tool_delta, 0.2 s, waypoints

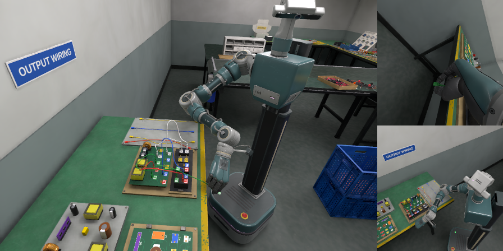R 132 644 537, -31 95 -6, -4 -7 -100, 0, tips 15 35 124, 16 56 126, 6 44 69, -9 40 61, -20 39 55. Base. Camera 1425, 3 54 84, 100 -5 0

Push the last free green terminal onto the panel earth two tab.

R491498451500497503500t501512496i502488496m500500497r499500498l500500498 B500500500
